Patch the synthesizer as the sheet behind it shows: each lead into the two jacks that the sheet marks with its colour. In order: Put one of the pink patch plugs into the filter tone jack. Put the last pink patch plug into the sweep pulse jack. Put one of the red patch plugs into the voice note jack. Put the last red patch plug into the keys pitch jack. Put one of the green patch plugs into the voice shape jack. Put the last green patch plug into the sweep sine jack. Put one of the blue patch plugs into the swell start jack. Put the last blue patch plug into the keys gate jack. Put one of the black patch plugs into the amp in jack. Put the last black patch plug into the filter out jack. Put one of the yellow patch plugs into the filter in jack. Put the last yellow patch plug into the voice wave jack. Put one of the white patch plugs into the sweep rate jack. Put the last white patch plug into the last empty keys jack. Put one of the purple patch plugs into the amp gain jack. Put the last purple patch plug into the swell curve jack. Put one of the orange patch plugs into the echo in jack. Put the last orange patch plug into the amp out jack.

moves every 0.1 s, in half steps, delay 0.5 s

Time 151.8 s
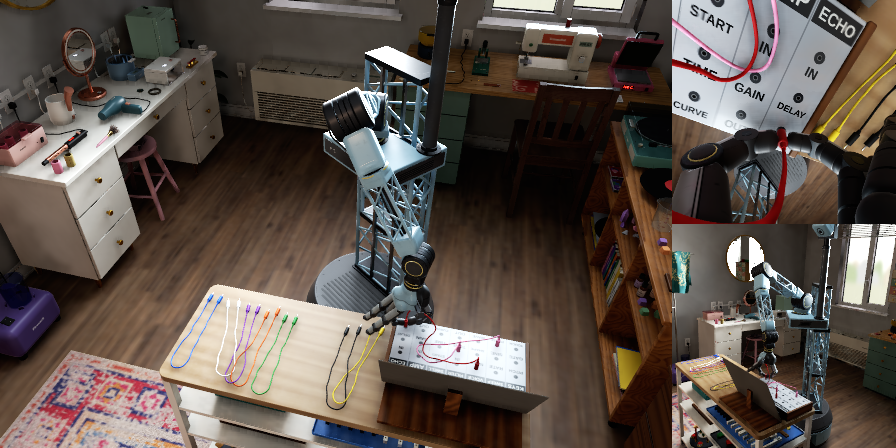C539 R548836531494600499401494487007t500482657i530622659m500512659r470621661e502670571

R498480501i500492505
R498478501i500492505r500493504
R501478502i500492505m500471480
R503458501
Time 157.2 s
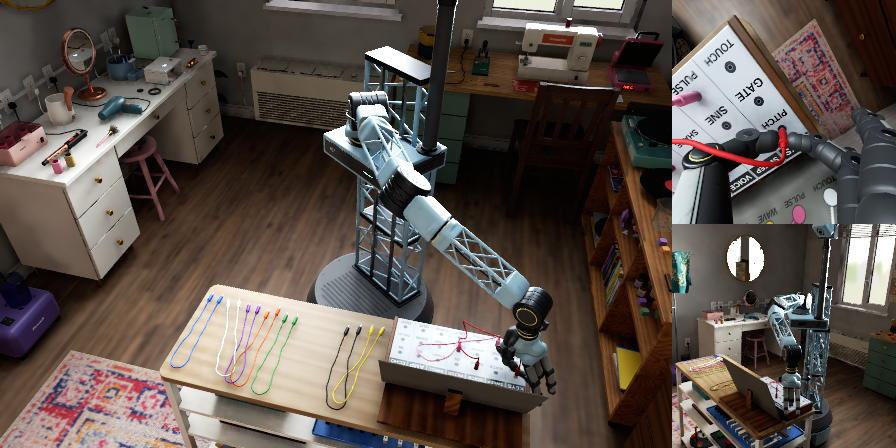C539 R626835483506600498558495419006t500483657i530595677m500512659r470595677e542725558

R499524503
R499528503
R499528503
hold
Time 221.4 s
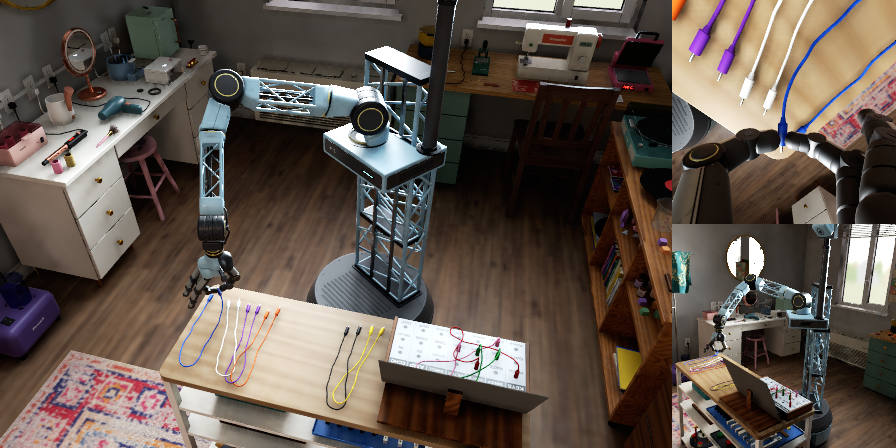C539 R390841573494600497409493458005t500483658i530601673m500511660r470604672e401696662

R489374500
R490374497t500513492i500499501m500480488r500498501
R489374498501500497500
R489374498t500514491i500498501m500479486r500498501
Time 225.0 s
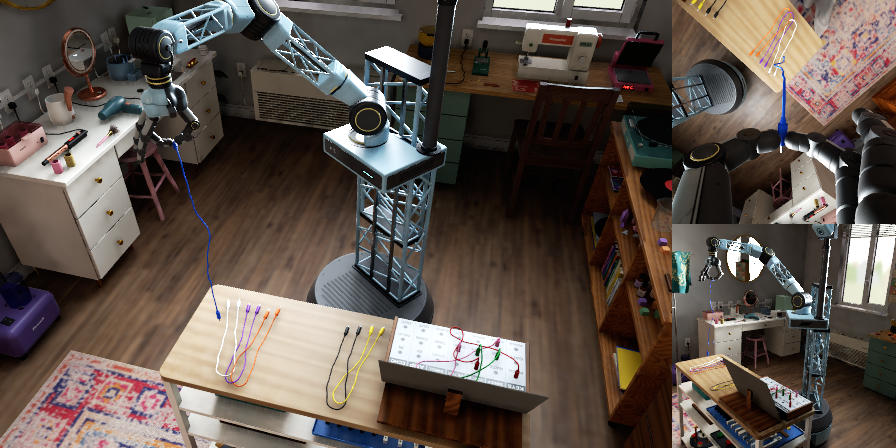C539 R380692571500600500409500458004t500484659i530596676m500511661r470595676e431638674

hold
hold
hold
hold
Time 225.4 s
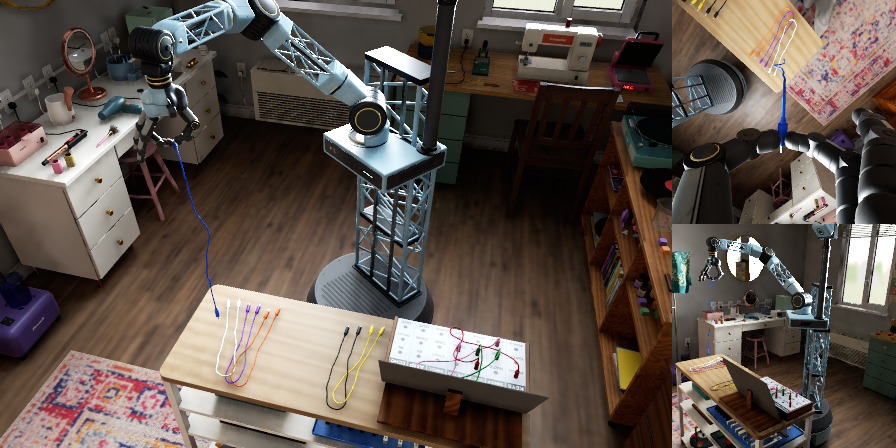C539 R380692572500600500409500458004t500484659i530596676m500511661r470595676e431638674

hold
hold
hold
hold
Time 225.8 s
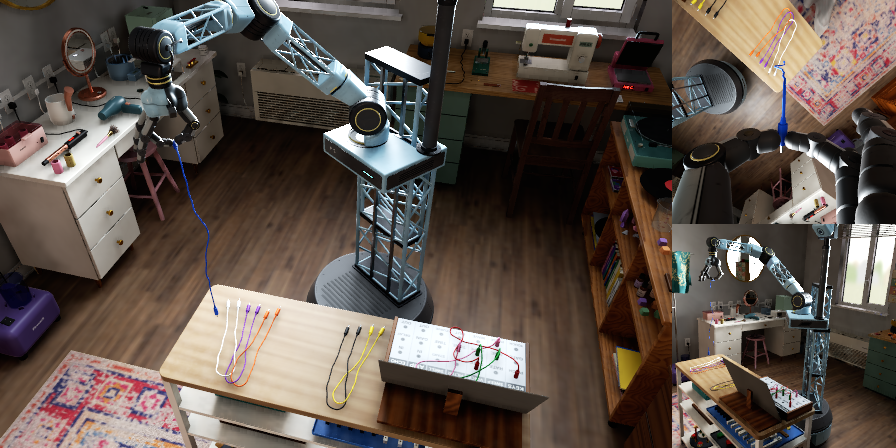C539 R380692572500600500409500458004t500484659i530596676m500511661r470595676e431638674

hold
hold
hold
hold
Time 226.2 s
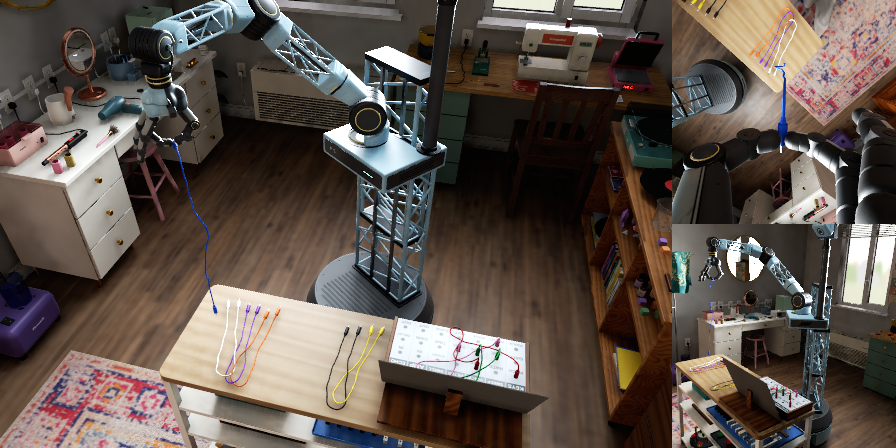C539 R380692572500600500409500458004t500484659i530596676m500511661r470595676e431638674

hold
hold
hold
hold
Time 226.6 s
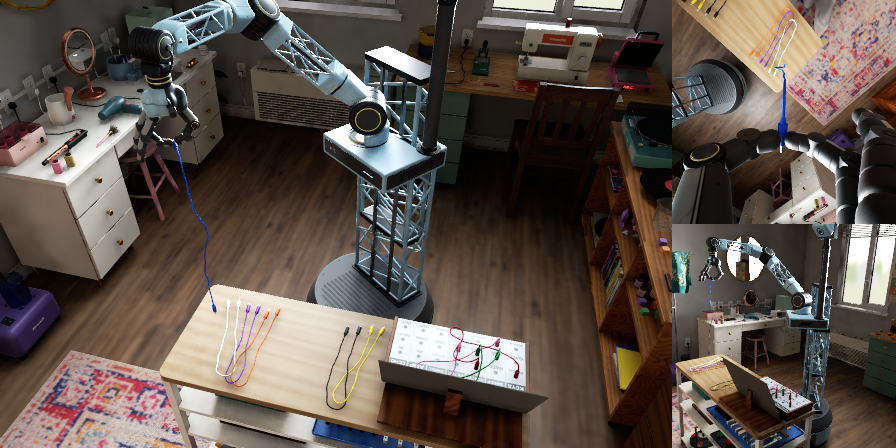C539 R380692572500600500409500458004t500484659i530596676m500511661r470595676e431638674

hold
hold
hold
hold
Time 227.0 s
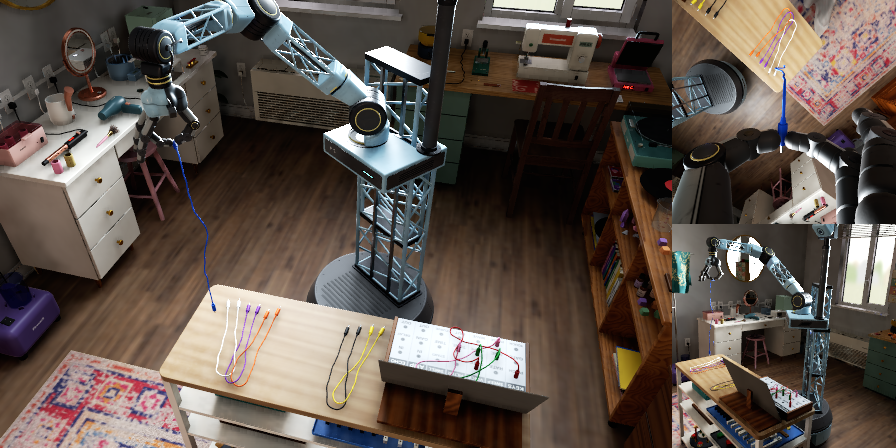C539 R380692572500600500409500458004t500484659i530596676m500511661r470595676e431638674

hold
hold
hold
hold
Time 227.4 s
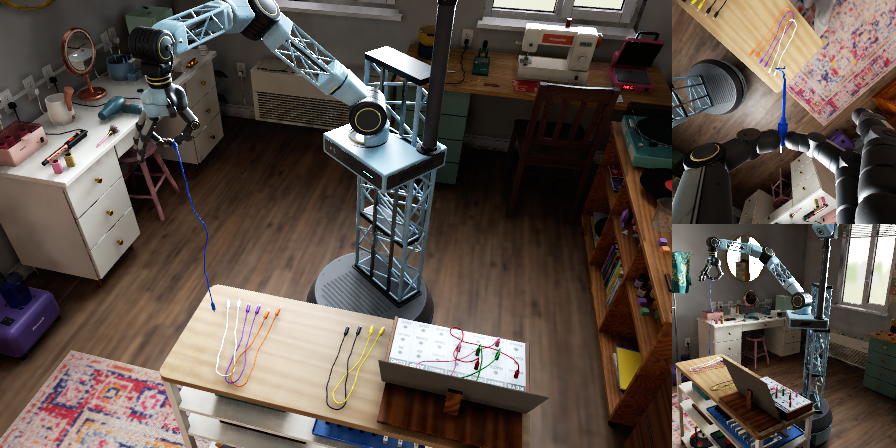C539 R380692572500600500409500458004t500484659i530596676m500511661r470595676e431638674

hold
hold
hold
hold
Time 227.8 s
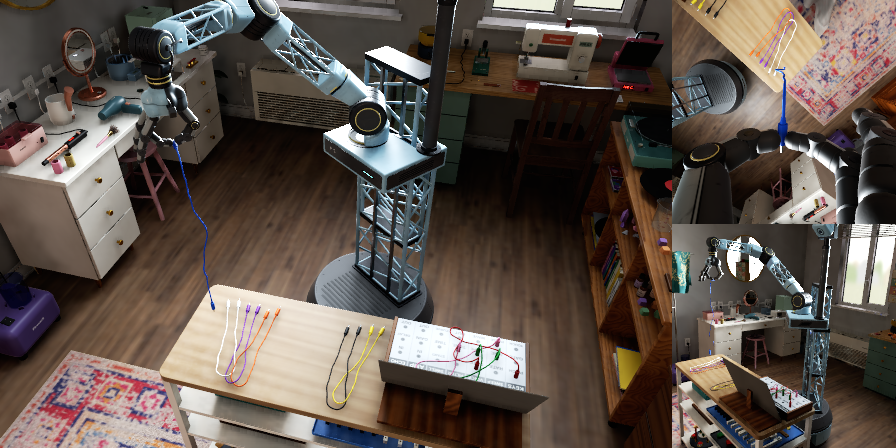C539 R380692572500600500409500458004t500484659i530596676m500511661r470595676e431638674

hold
hold
Rt500518487i500499500m500474482r500499500
hold
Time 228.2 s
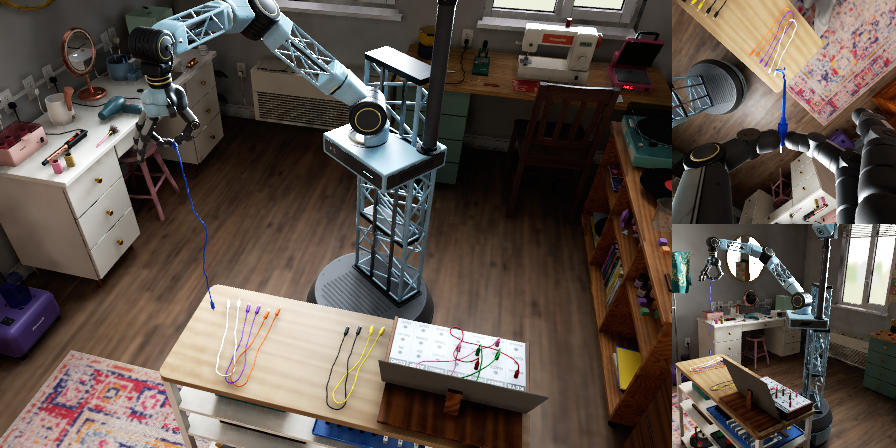C539 R380692572500600500409500458004t500484659i530596676m500511661r470595676e431638674

hold
hold
hold
hold
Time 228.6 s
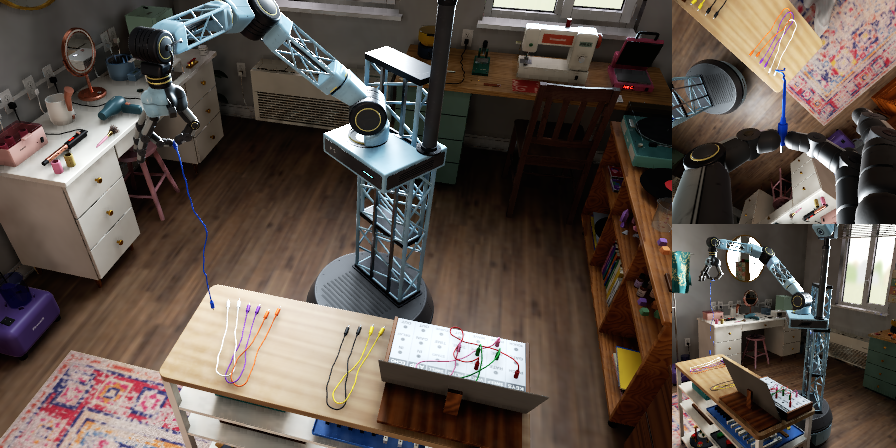C539 R380692572500600500409500458004t500484659i530596676m500511661r470595676e431638674

hold
hold
hold
hold
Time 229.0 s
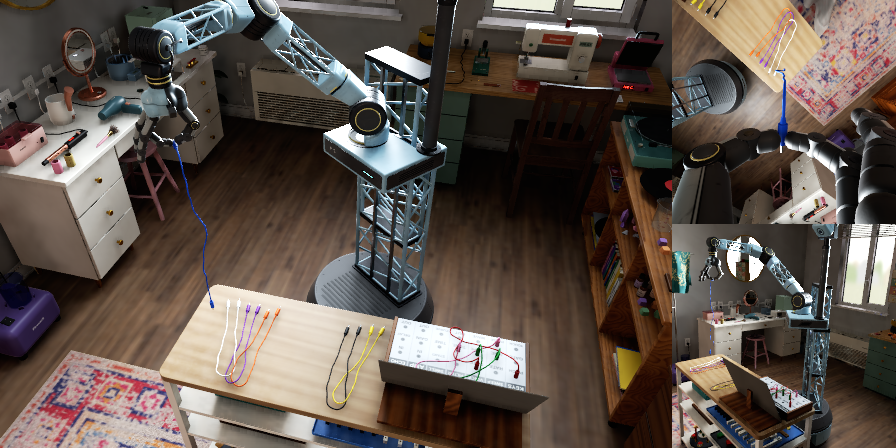C539 R380692572500600500409500458004t500484659i530594676m500511661r470594676e431638674

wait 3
R508500497
R518500491
R544500480
R567500468
R587500458
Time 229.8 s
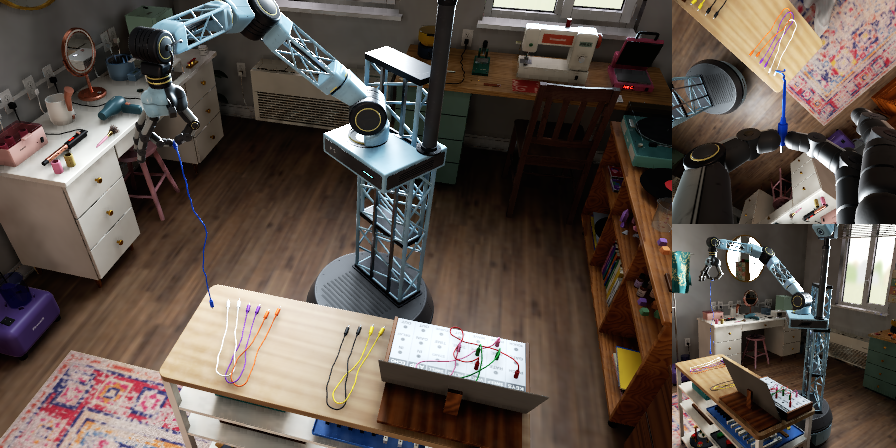C539 R380692572500600500409500458004t500484659i530594676m500511661r470594676e431638674

R595502456
R595502456e527478482
R595500456e526478478
R596500453e525482474
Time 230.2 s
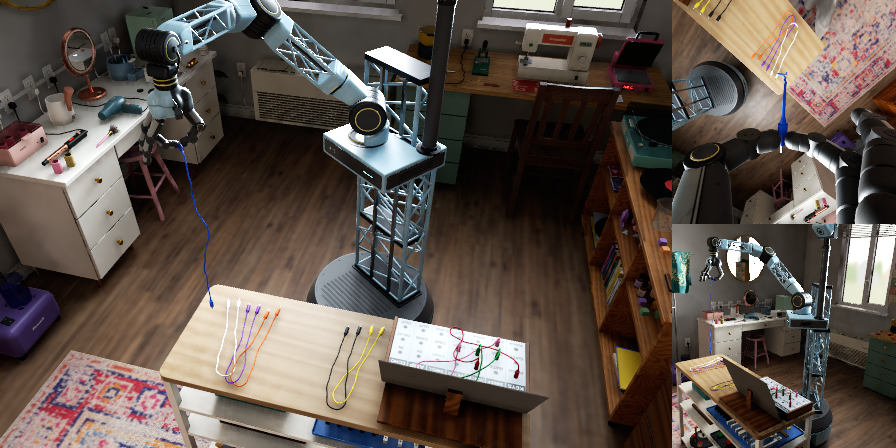C539 R386693569500600500409500458004t500484659i530594676m500511661r470594676e433637673

R594500454e522484473
R595500456e522486471
R595500456e523488469
R595502456e522490467
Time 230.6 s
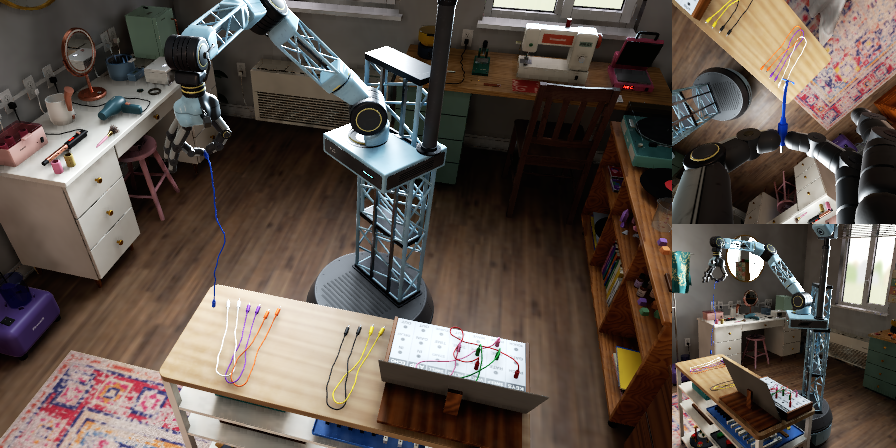C539 R406693559500600501409500459004t500484659i530594676m500511661r470594676e438633670

R595504456e521492465
R587516458e518494466
R576532464e510500469
R555560476e499508479
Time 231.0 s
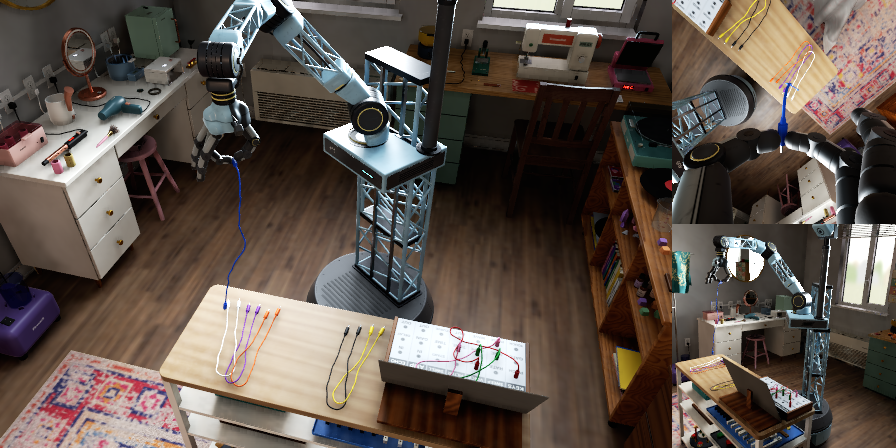C539 R429693548500600501409500458004t500484659i530594676m500511661r470594676e444628662

R538582487e491512486
R545602495e487514488
R561612497497500499500e490514484
R575612496497502499500e496512476
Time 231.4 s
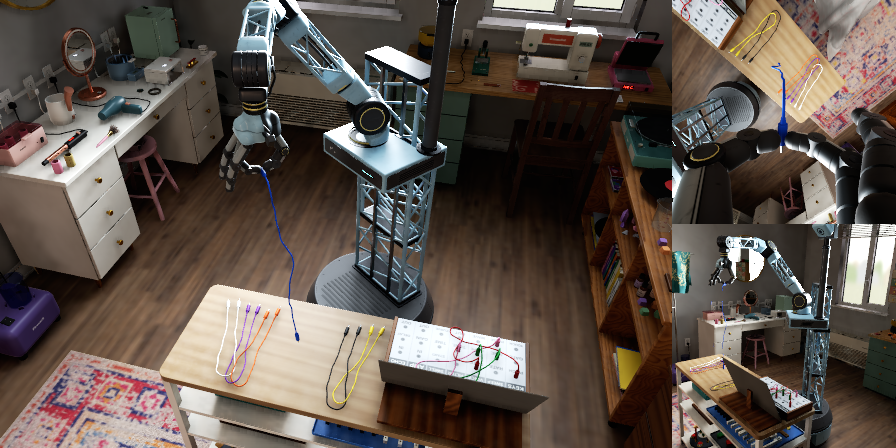C539 R446696540499600501409500459004t500484659i530594676m500511661r470594676e448627656

R584604498497506499500e503508467
R586602497499506498500e507510459
R589602498499506498500
R588602496497508499500
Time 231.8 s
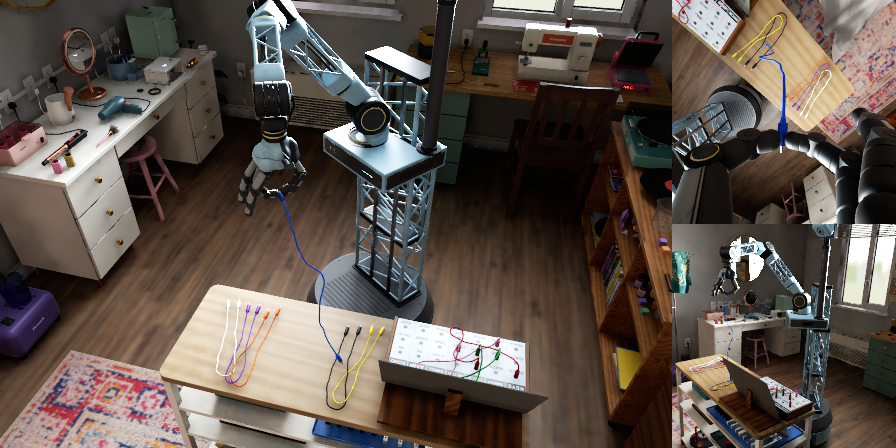C539 R456715537500600501409500459004t500484659i530594676m500511661r470594676e447629651

R586602497498508501500
R586602497500506500500
R582594496499506498500
R551558499
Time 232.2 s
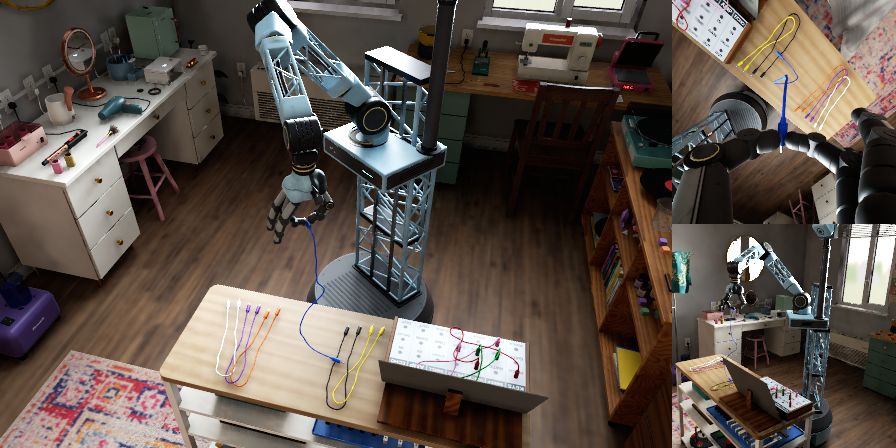C539 R474738536500600501408501462004t500484659i530594676m500511661r470594676e447632643

R518518502
hold
R498498501
hold
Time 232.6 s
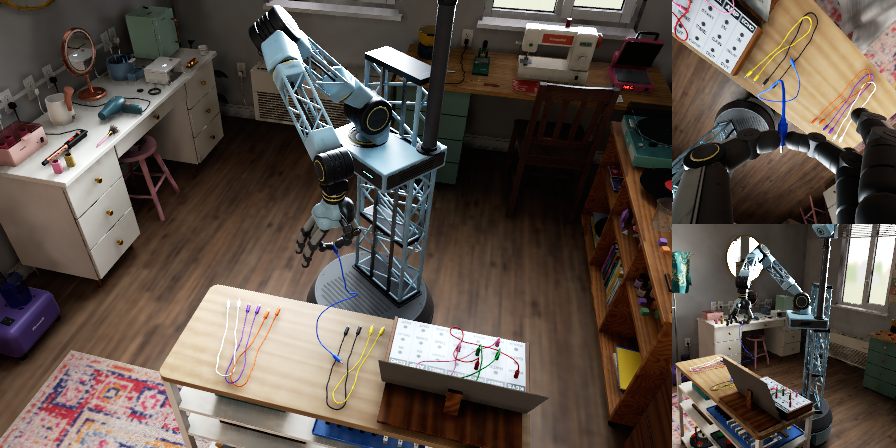C539 R495762535500600501405501467004t500484659i530594676m500511661r470594676e450638626

hold
R535542498500504500500e520508465
R573586497500506500500
R594606494500506500500
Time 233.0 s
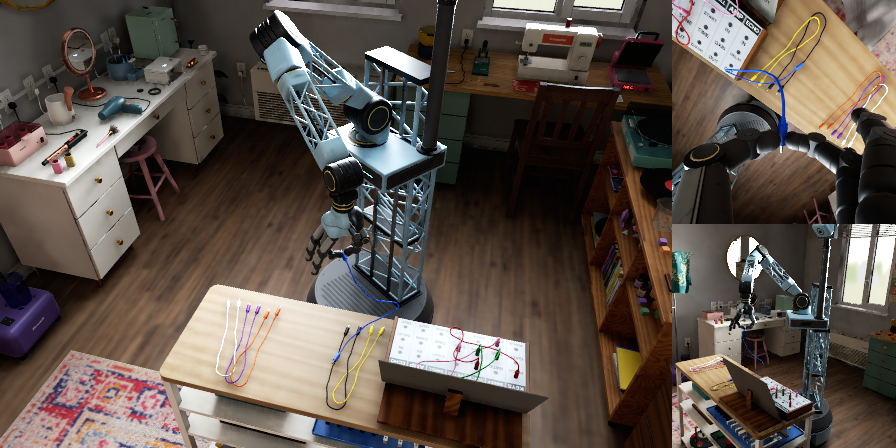C539 R497765535501600500405501468004t500484659i530594676m500511661r470594676e451639625

R590604495498508501500
R585602500498508501500
R589602498497508499500
R586600497493508498500
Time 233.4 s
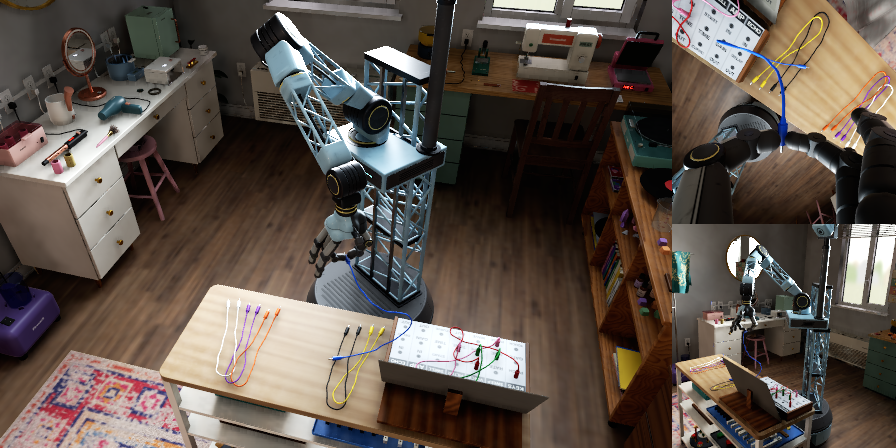C539 R505774535501600501405501470004t500484659i530595676m500511661r470594676e454642617

R578590498486506497500e568526435
R556560501480504497500e564498464
R530532502475504496500t500519486m500474483e556476491
R516518503475504494500e554466502
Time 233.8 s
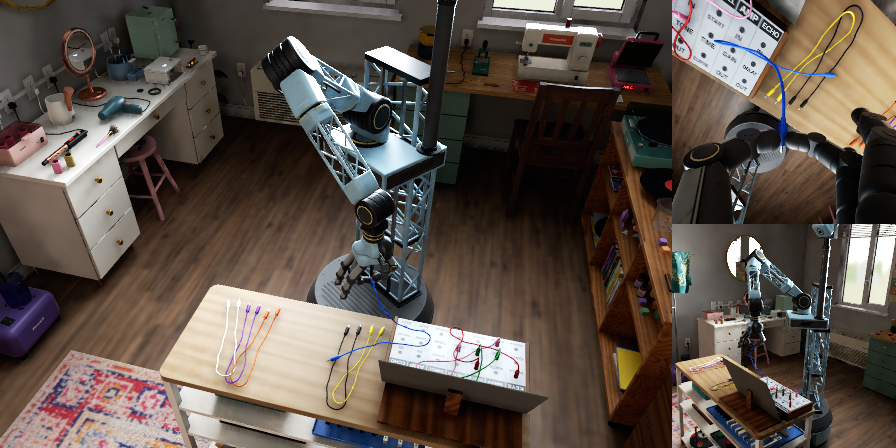C539 R521793534500600501403500475004t500484659i530595676m500511661r470594676e461649603

R516514503475504494500
R513510502477504495500
R508506504482502496500t500517487m500472480
R502504506482502496500
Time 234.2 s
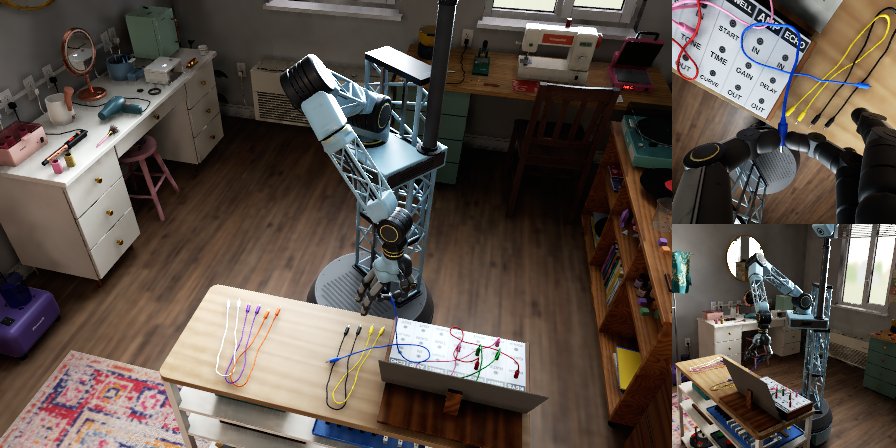C539 R536810533502600491402500479004t500484659i530595676m500511661r470594676e474655589

R501504504482502496500e446530498
R504502501480502497500e425548497
R504502499480502497500e418560495
R506504500477502495500e407578495
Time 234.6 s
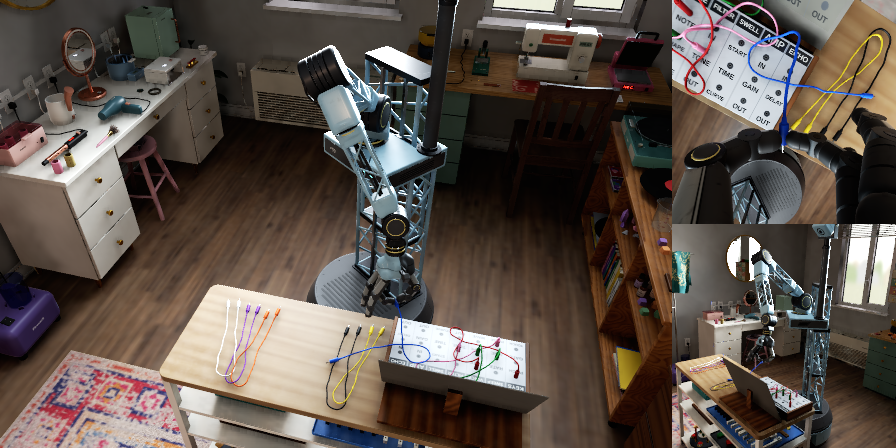C539 R539813533505596472402500482004t500485658i530595676m500512662r470594676e485649589

R506506500473502495500
R506506500468502494500
R508506499466502495500
R509508501464500494500
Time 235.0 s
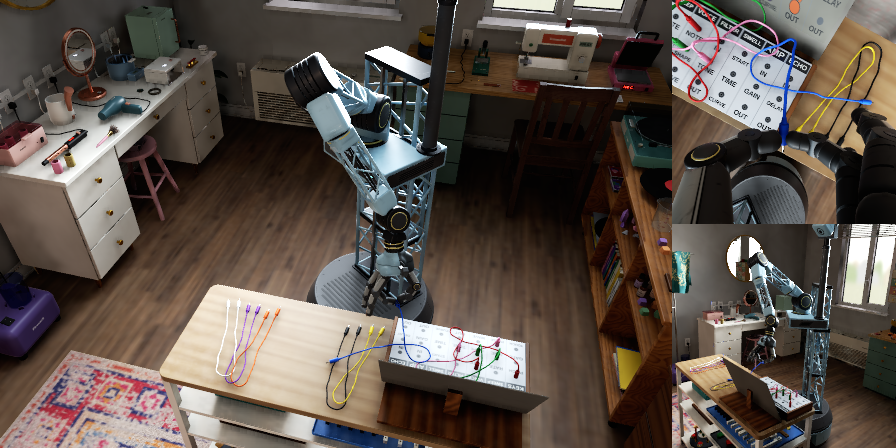C539 R539814534506592461401500483004t500485658i530595676m500512662r470594676e477654589

R507510502459500493500
R510512503455500493500
R511514502450500492500
R513514500449500493500t500516488m500471478
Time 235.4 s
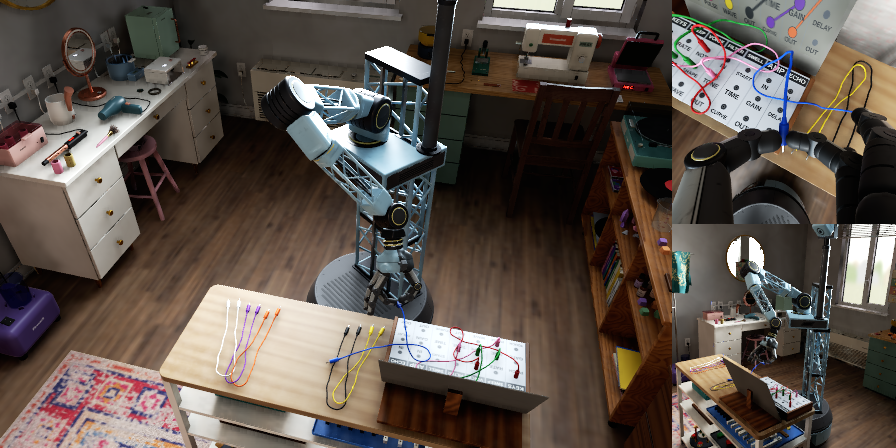C539 R541815533509582444401499484004t500485658i530595676m500512662r470594676e460670587

R511514500449502493500
R513516502446502492500
R513522500444500492500
R510526499444500492500
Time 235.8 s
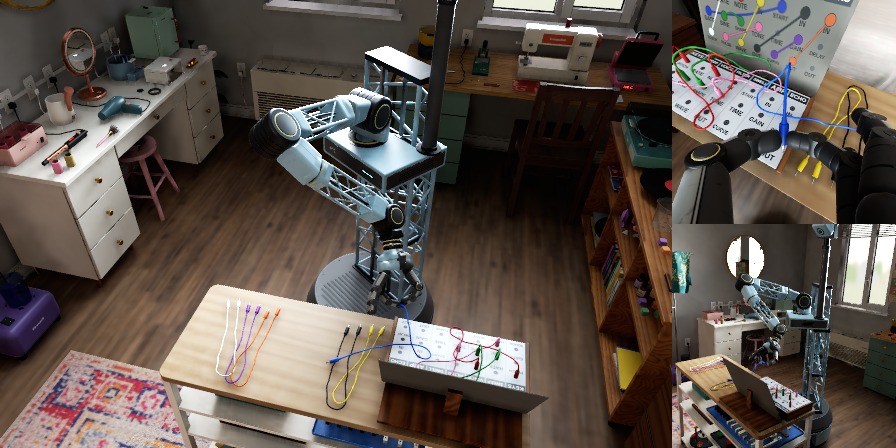C539 R544816532513558419401499484004t500485658i530595676m500512662r470594676e448700584

R509536501451500494500
R505548502460500495500
R503554501473500497500
R501554502
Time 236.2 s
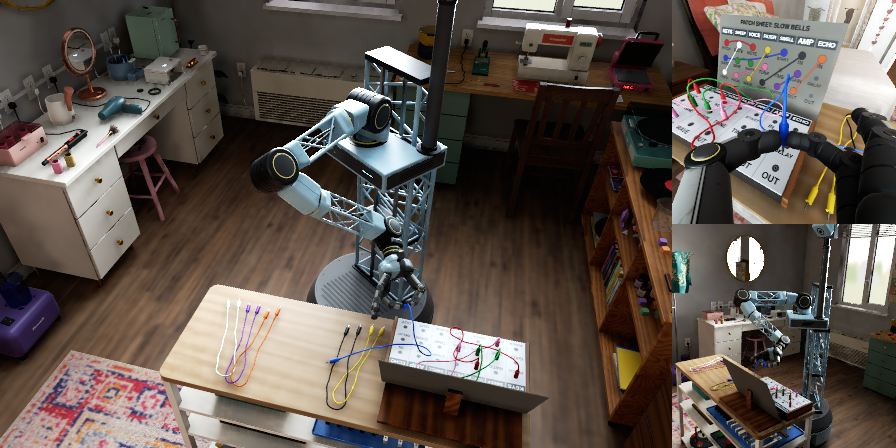C539 R546818532514528405401499485004t500485658i530595676m500512662r470594676e447722581

R498542501
R498524501
R500510500
hold
